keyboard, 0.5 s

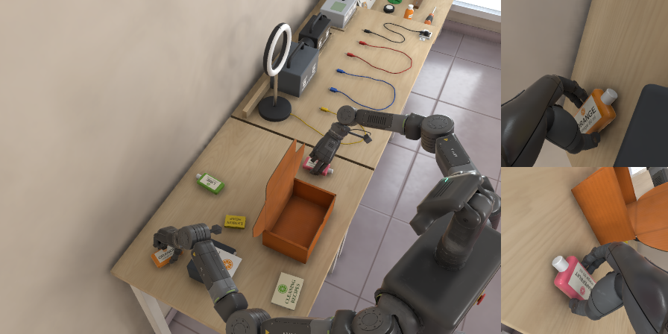R 229 1327 1062, -35 92 16, -41 0 -91, 49, tips 16 15 124, 23 80 125, 7 79 125, -9 40 59, -21 40 54. L -291 1328 705, -34 91 -24, 57 0 -82, 49, tips 16 -13 124, 24 -78 126, 6 -77 126, -9 -40 59, -21 -40 53. Base. Camera 1347, -1 78 62, 100 1 0

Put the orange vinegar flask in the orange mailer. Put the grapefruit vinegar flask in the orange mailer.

R> a3 r45 s10 x15 ring 0 1 -1 little 0 1 -1 L> r30 x15 ring -1 -2 -2 little -1 -2 -2
